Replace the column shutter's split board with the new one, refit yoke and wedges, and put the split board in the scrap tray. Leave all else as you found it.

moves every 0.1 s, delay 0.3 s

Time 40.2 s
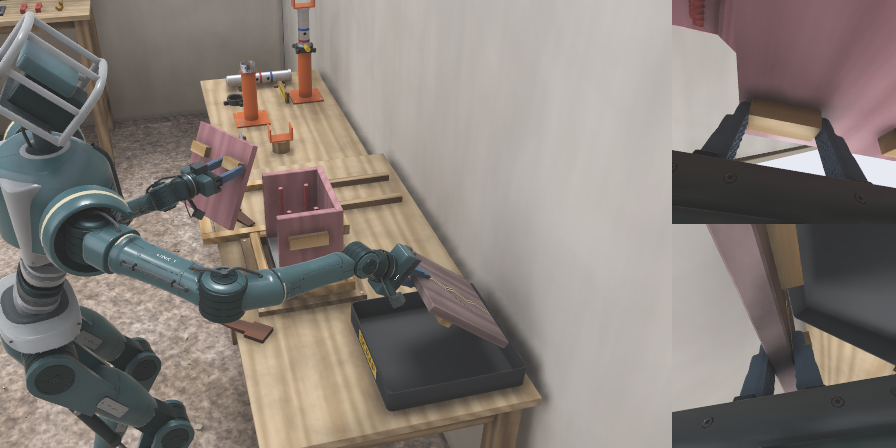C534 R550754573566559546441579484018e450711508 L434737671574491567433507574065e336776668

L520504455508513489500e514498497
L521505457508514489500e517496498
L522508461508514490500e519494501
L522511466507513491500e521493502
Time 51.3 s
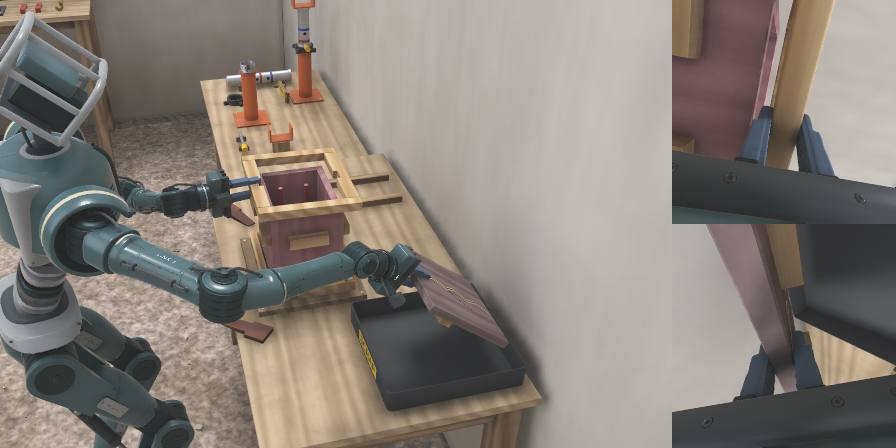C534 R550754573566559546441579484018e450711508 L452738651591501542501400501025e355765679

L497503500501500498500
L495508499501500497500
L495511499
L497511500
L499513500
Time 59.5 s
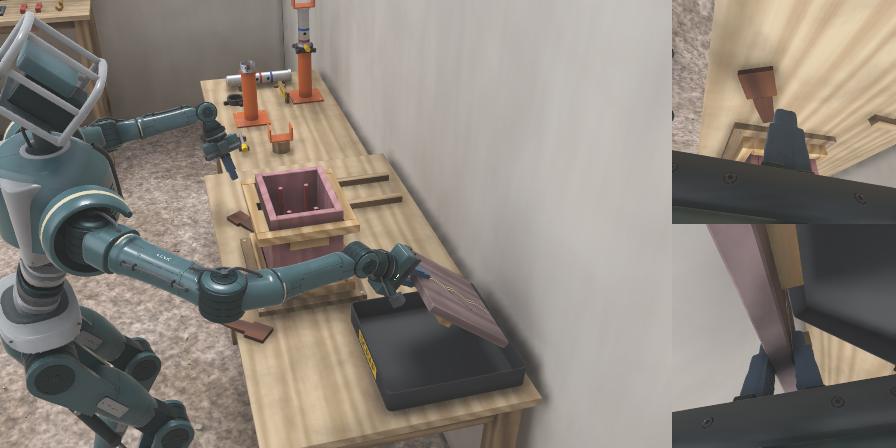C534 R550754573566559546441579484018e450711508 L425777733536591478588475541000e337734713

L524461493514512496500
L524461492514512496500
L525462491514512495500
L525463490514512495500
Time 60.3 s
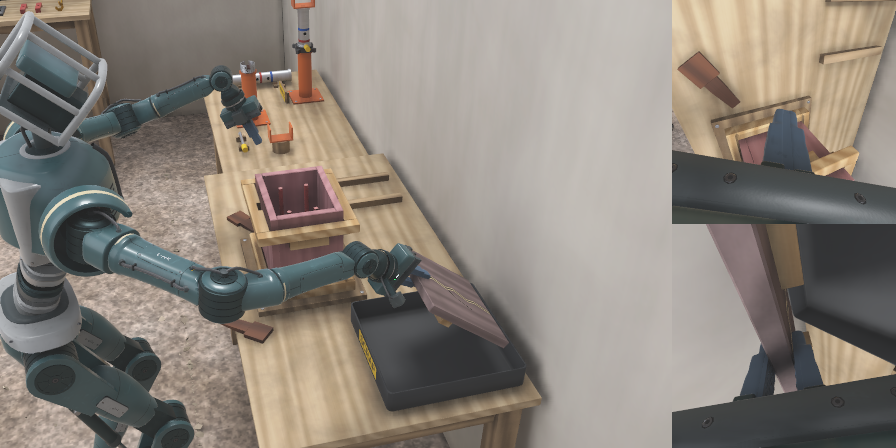C534 R550754573566559546441579484018e450711508 L447743726544590501590456492000e354721712

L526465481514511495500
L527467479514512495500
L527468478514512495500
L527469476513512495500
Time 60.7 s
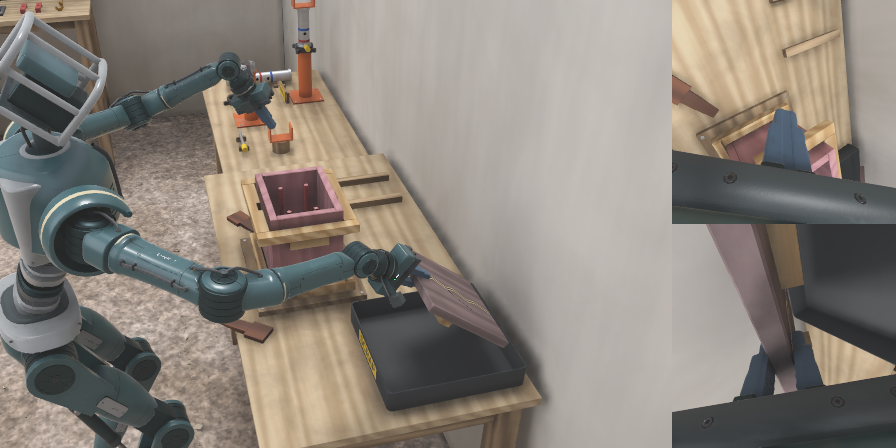C534 R550754573566559546441579484018e450711508 L460726718552584513582455464000e363714709

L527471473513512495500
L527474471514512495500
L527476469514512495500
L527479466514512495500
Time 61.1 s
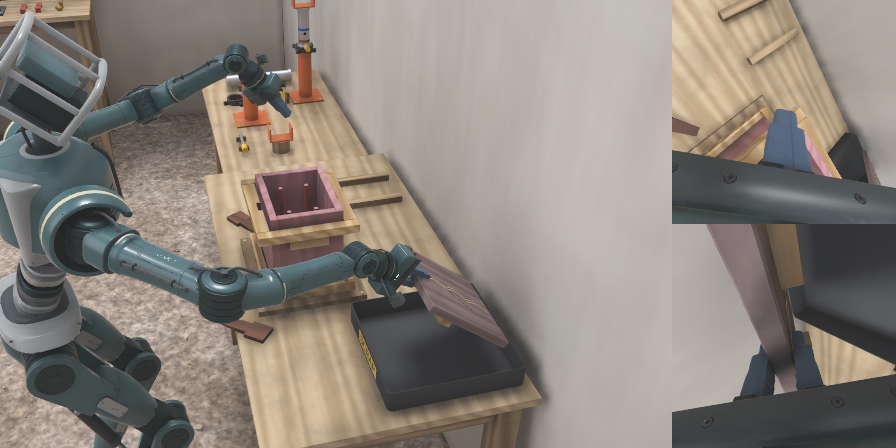C534 R550754573566559546441579484018e450711508 L470714709560578518572459444000e372707704

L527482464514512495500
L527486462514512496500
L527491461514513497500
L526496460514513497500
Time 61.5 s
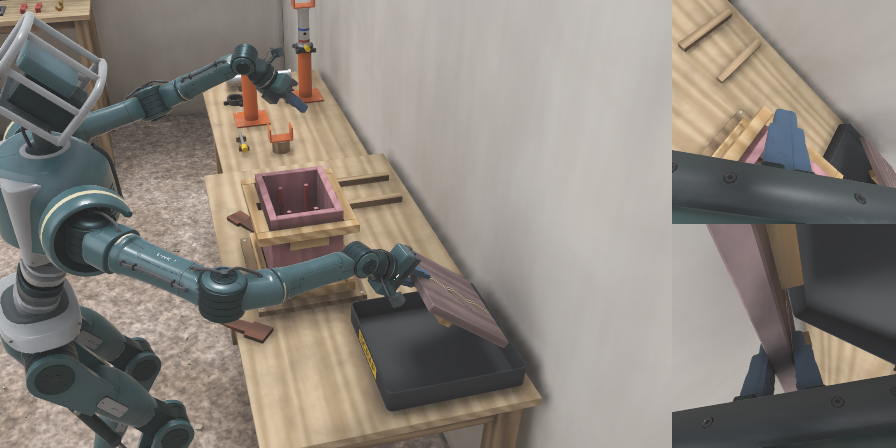C534 R550754573566559546441579484018e450711508 L483705694568569523557469424000e380702696

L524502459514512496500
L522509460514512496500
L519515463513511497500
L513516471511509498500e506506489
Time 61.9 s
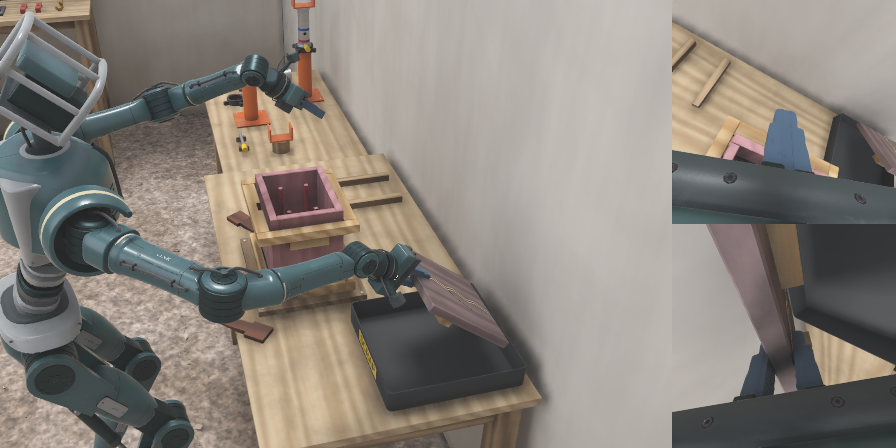C534 R550754573566559546441579484018e450711508 L494703677575561523540485410000e388700687

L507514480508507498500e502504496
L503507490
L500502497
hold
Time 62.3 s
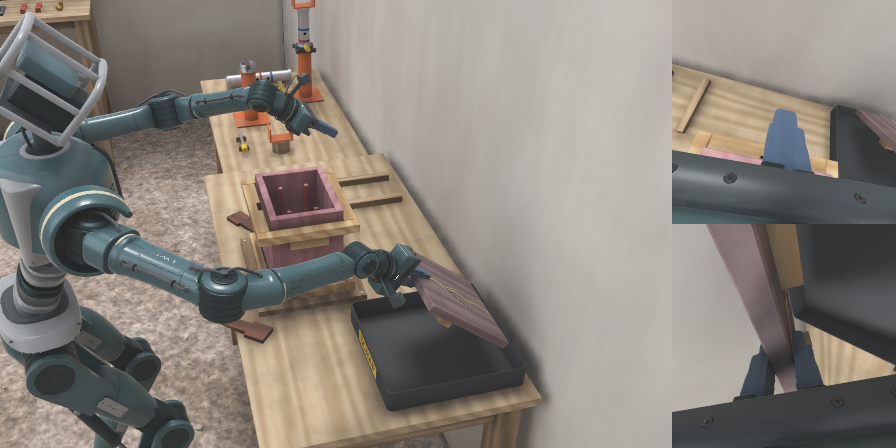C534 R550754573566559546441579484018e450711508 L501710664581555522527500404000e391702681

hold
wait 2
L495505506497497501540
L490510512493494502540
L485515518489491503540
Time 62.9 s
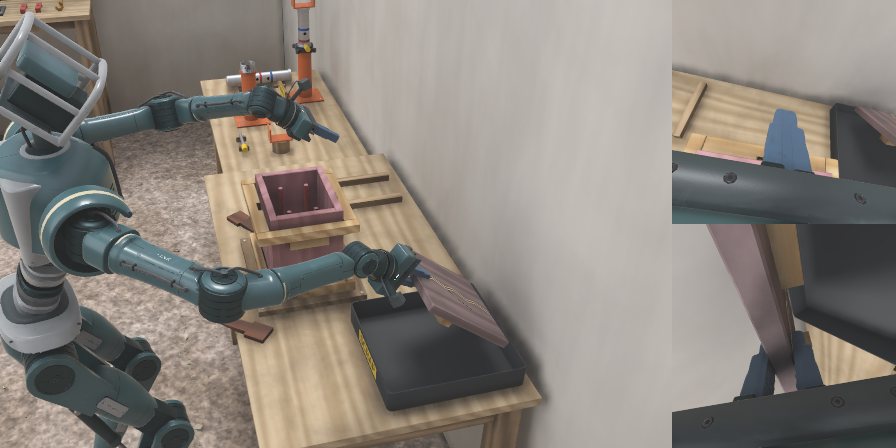C534 R550754573566559546441579484018e450711508 L501711663581555522526500403000e391703681

L482518522487489503540
L481519523486488504540
L480519523486488504540
L480519522486488504540
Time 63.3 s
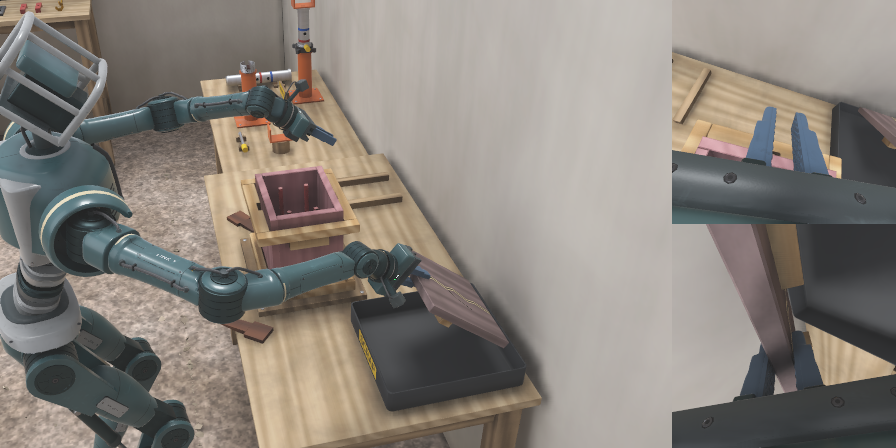C534 R550754573566559546441579484018e450711508 L497716669577560523536489407026e388707686

L480520521486488504538
L480519521487488504500
L479520521487488504500
L479520520486488504500
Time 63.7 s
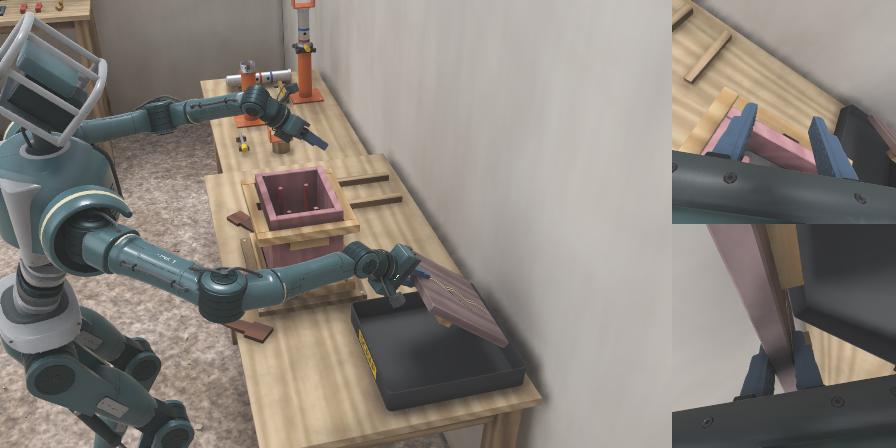C534 R550754573566559546441579484018e450711508 L488724679569569522553473420062e383712692

L479520520486488504500
L479521519486488504500
L479521518486488504500
L479521518487488504500
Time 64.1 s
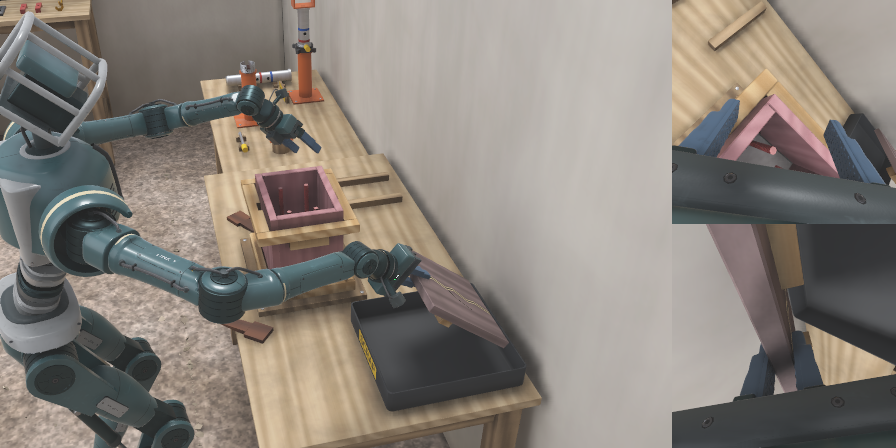C534 R550754573566559546441579484018e450711508 L479733688561577519568462437087e377717698

L478522518487488505500
L478523517486488505500
L479522516486488504500
L479523516487488504500
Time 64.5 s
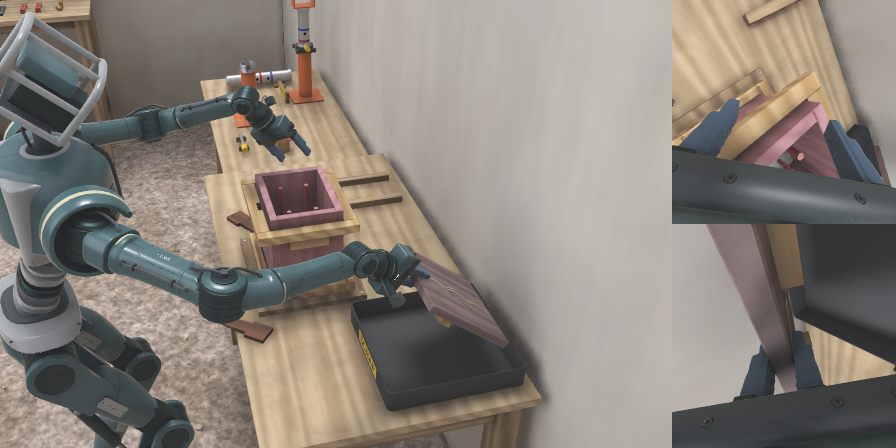C534 R550754573566559546441579484018e450711508 L469744697552584512581455463087e370723702

L478524516487488504500
L478524515486488504500
L478524514486488504500
L478524514487488505500
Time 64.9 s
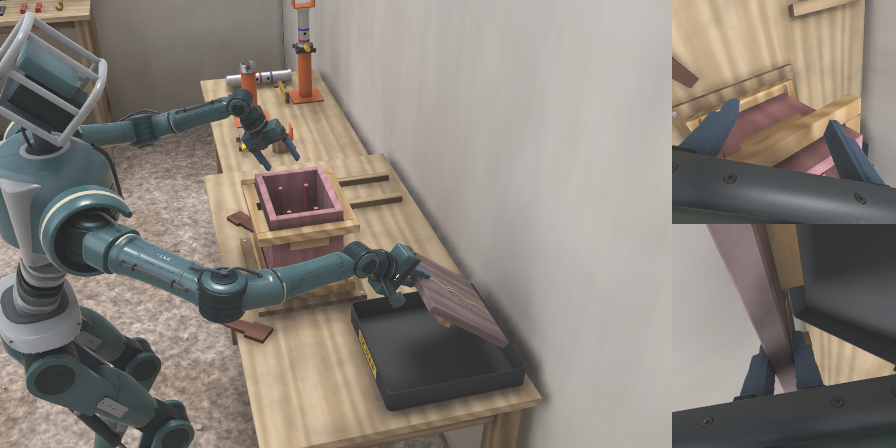C534 R550754573566559546441579484018e450711508 L461753703547588504588455484087e363729705

L478524513487488504500
L478525513487488504500
L478526512487488504500
L478525512487488504500
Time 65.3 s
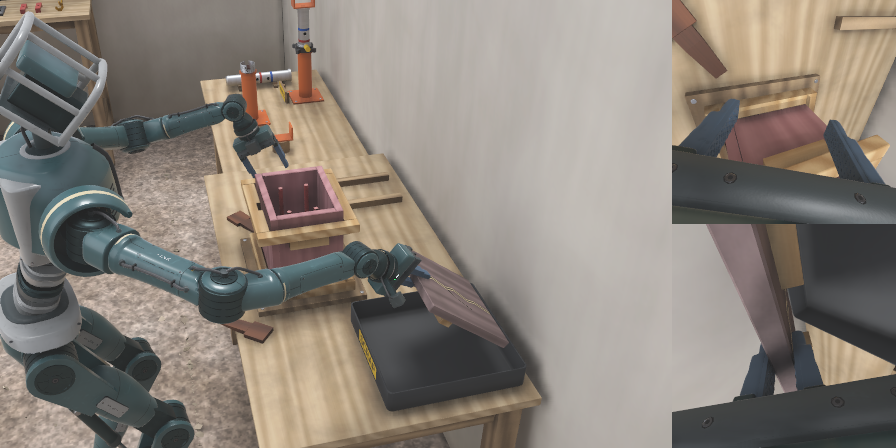C534 R550754573566559546441579484018e450711508 L452763709541591494591460510087e356734707

L478525511486488504500
L478525511486487504500
L478526510487487504500
L477525510487488504500
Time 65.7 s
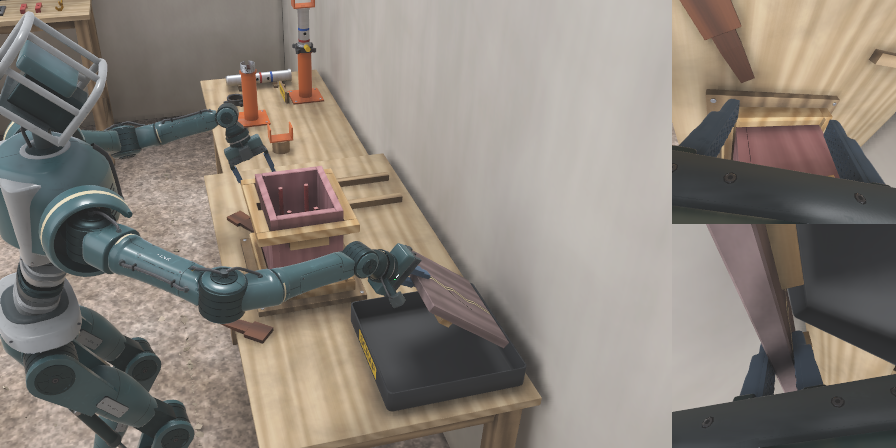C534 R550754573566559546441579484018e450711508 L442774714538591483589469534087e348739707

L477524509487488504500
L477525509487488504500
L478524509487488504500
L482518507490490503500
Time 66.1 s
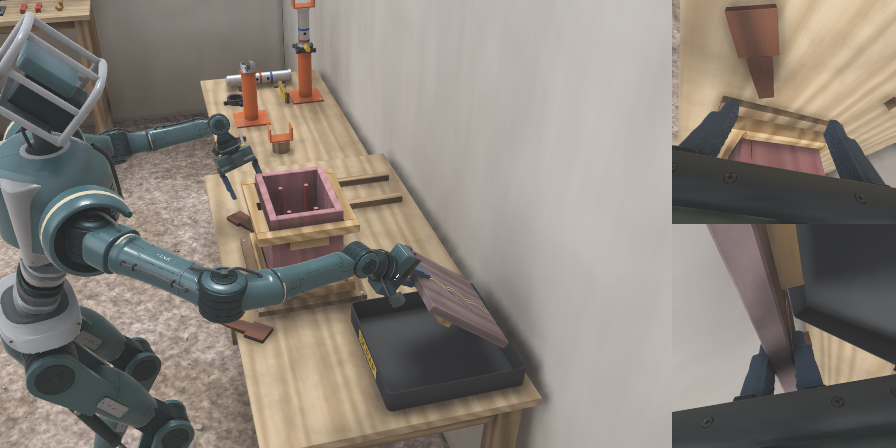C534 R550754573566559546441579484018e450711508 L433786718537588471582484555087e341743707

L486513505493493502500
hold
L497502501
L500500500500500500500
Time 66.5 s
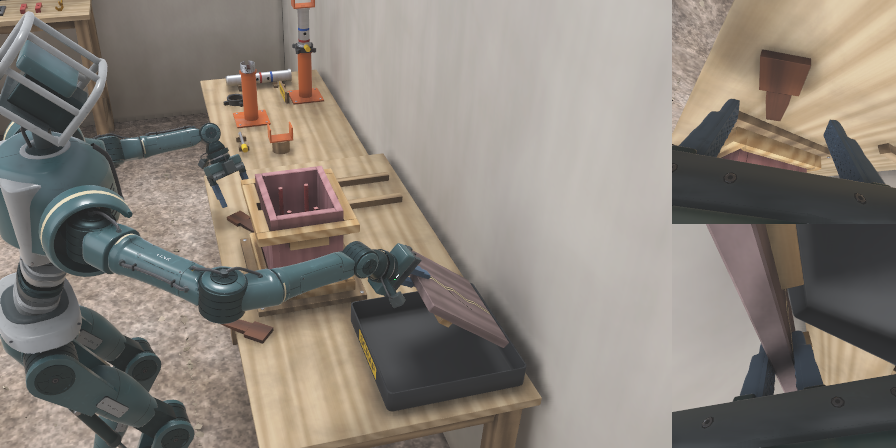C534 R550754573566559546441579484018e450711508 L425795721538584462572498569087e337746706

hold
L500501499500500500485
L499507499
L499515500
L499520500
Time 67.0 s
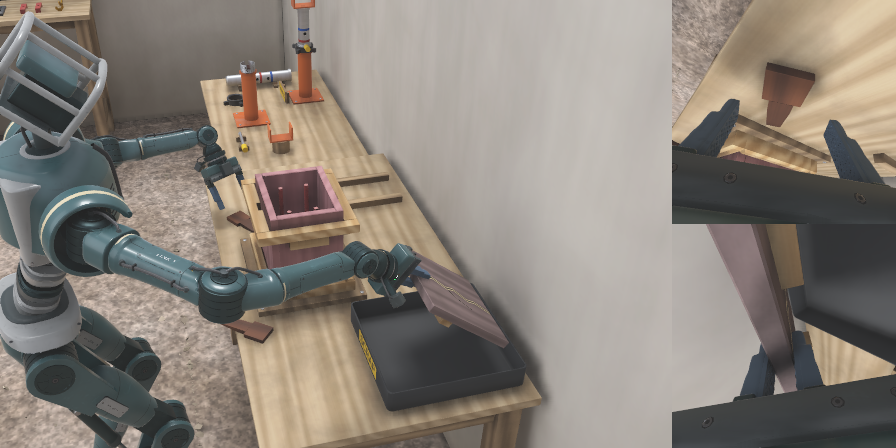C534 R550754573566559546441579484018e450711508 L424796722538584461571500570086e337746706

L499521500500501500500
L499520500
L499516500
L499509499
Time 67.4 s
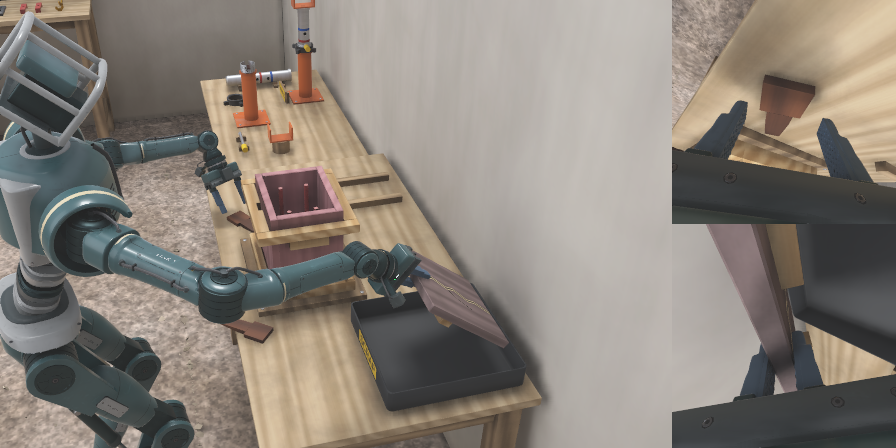C534 R550754573566559546441579484018e450711508 L423802722538584461571500570072e338748704

L499503500
hold
L499500500500500500460
L500500500500500500460
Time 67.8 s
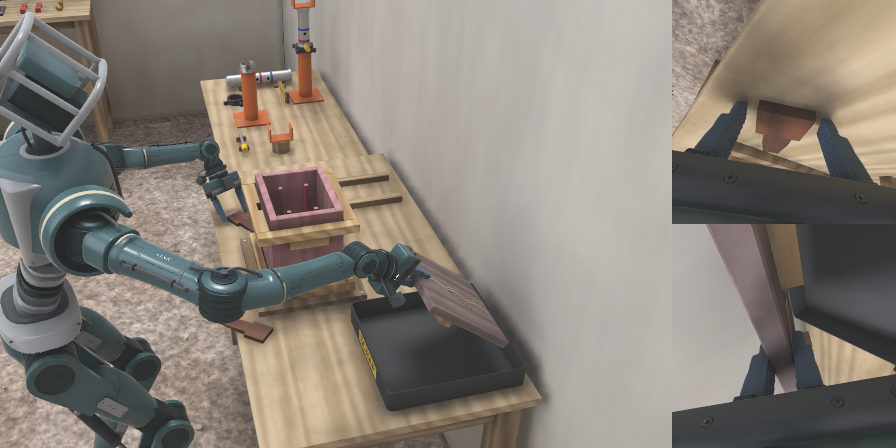C534 R550754573566559546441579484018e450711508 L423808722538584461572500570072e340750703

L500500500500500500460
L499500500500500500460
L499500500500500500460
L499500500500500500490
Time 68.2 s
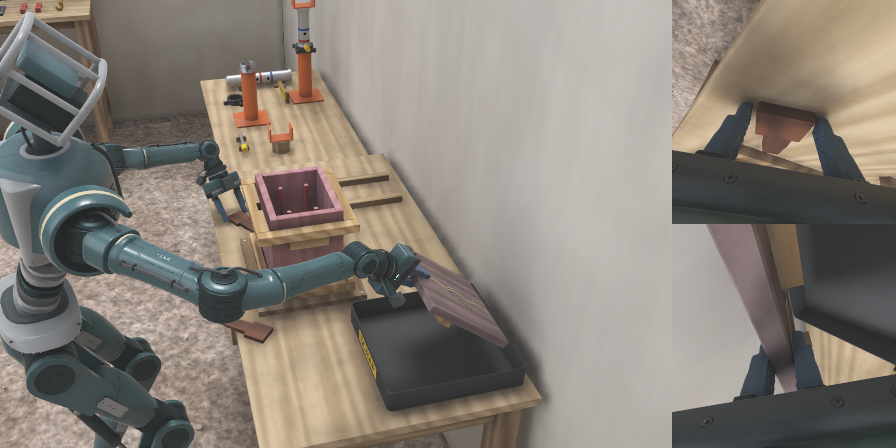C534 R550754573566559546441579484018e450711508 L423808722538584461572500570054e340750703

L500498500500500500490
L500487501502502499490e495493506
L501474502505504498500
L504463503508507497500
L508459504512511497500
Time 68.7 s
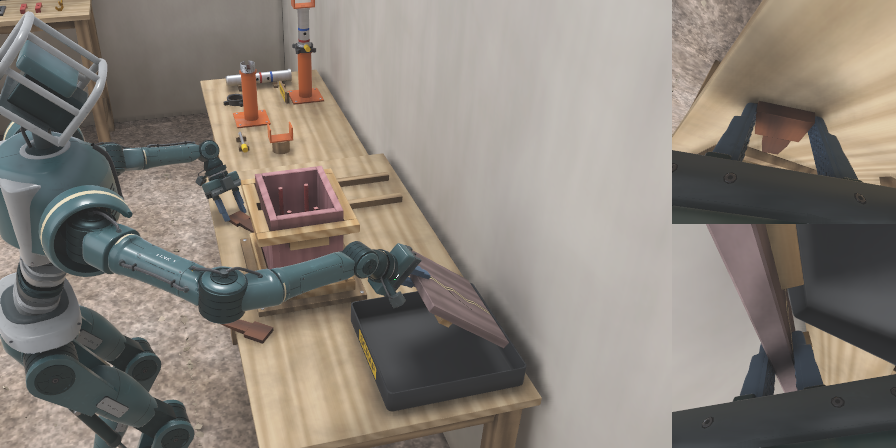C534 R550754573566559546441579484018e450711508 L423808722538584461572500570053e339749704

L511457505514513497500
L514458505513513496500
L515459505513512496500
L517460505514512496500
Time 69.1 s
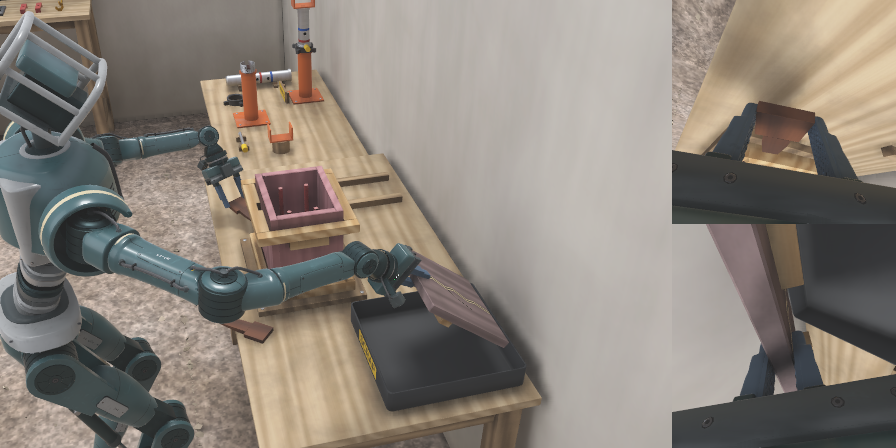C534 R550754573566559546441579484018e450711508 L426790723536588471581485556053e337742708

L519459504514512496500
L519460503514512496500
L520460502514512496500
L521460500514512496500
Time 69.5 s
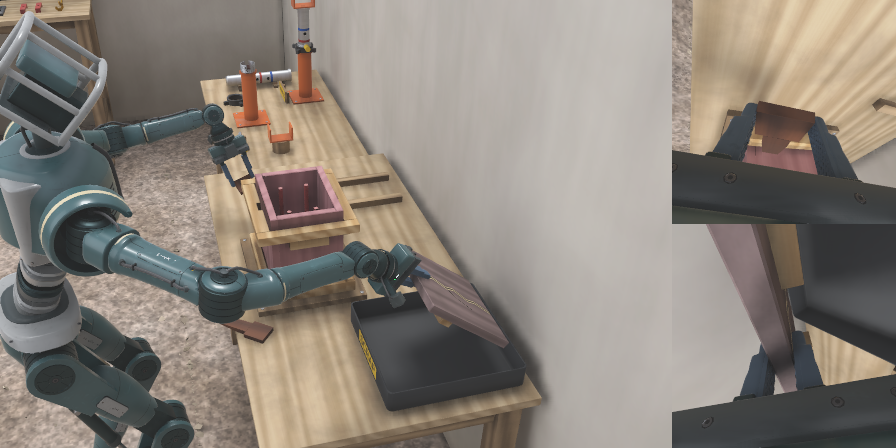C534 R550754573566559546441579484018e450711508 L433772726537591483589471536053e343735711

L522460499514511496500
L523460498514511495500
L523460496515512495500
L523461493515512496500
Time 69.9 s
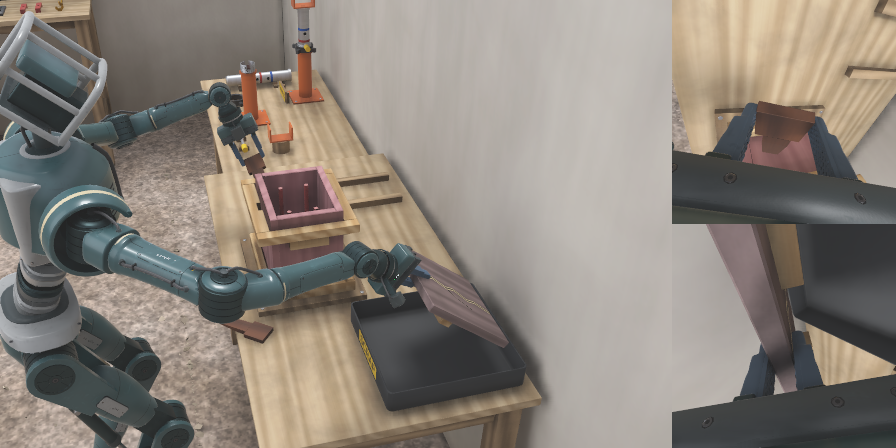C534 R550754573566559546441579484018e450711508 L441757726539592494591462515053e351728711

L524462491514511496500
L525463489514511495500
L525464487514511495500
L525464484514512495500
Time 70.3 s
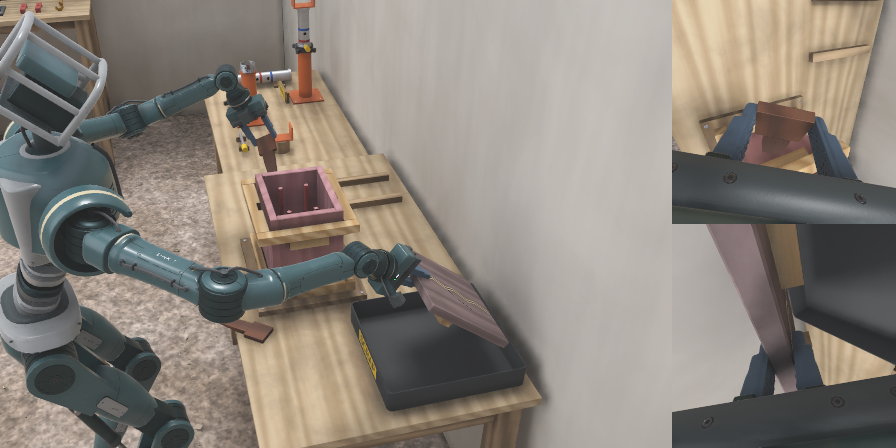C534 R550754573566559546441579484018e450711508 L452740724545589507589456490053e360720710

L525466481514512495500
L525468479514512495500
L526471477514512496500
L526472474514512496500
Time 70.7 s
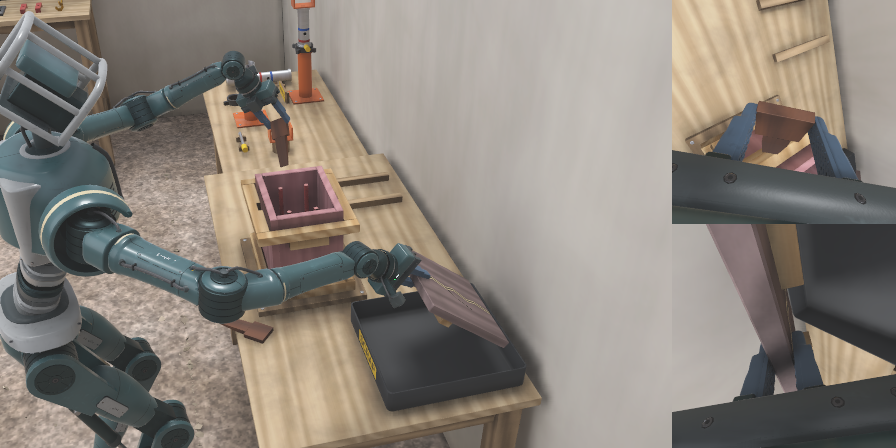C534 R550754573566559546441579484018e450711508 L463724718553583517582455465053e368712706

L527475470514512496500
L526478469513513496500
L526482466513513496500
L526485464513513496500
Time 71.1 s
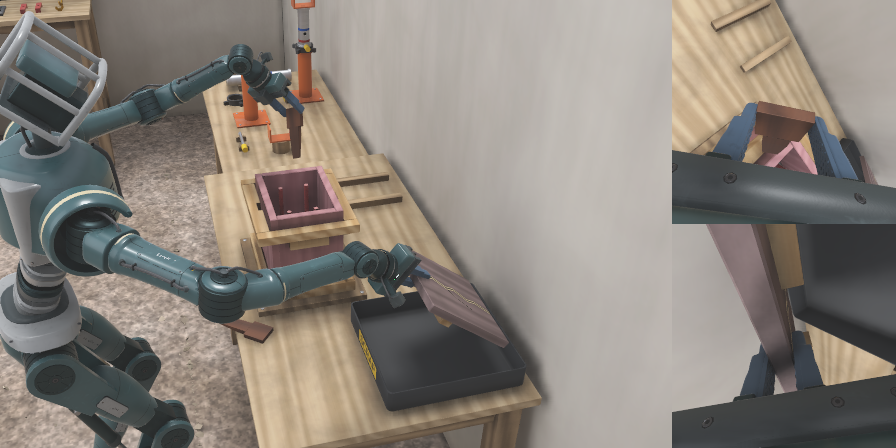C534 R550754573566559546441579484018e450711508 L474712707561576523571460442053e376706700

L526489463513513496500
L525493461513513497500
L523498460514513497500
L521503459514513497500
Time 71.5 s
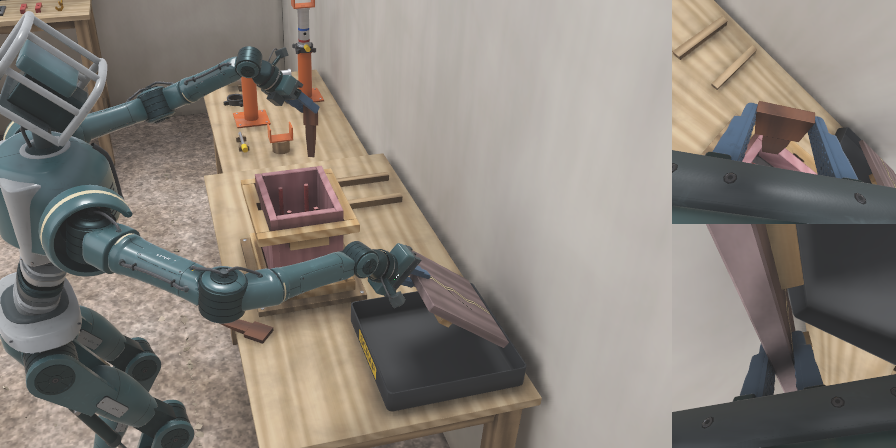C534 R550754573566559546441579484018e450711508 L488704690571566525554473420053e384702692

L519509461513513498500
L516513463513512498500
L510514469510510497500
L504512478507507498500
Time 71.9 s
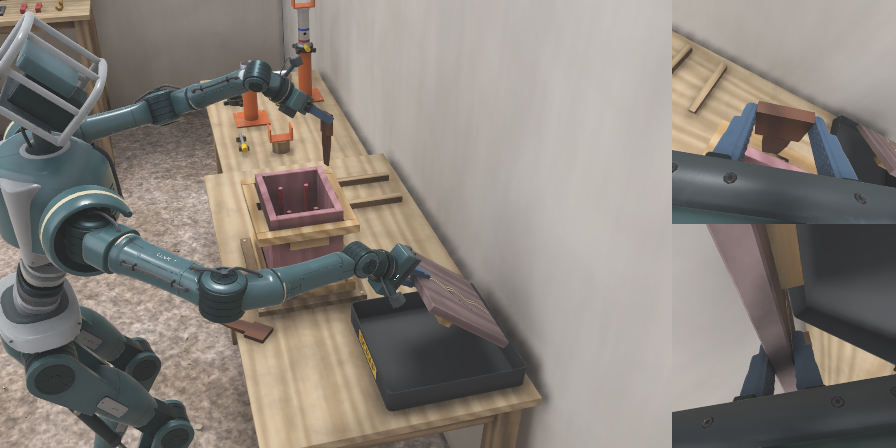C534 R550754573566559546441579484018e450711508 L497705675577560524539487409053e390702684

L501507490504504499500
hold
hold
hold
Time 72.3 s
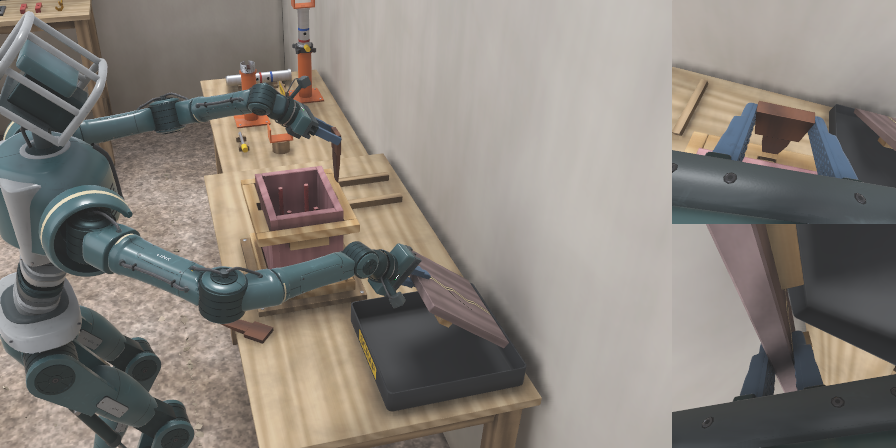C534 R550754573566559546441579484018e450711508 L501711663581555522526500404053e392705681

hold
hold
L499498501
hold
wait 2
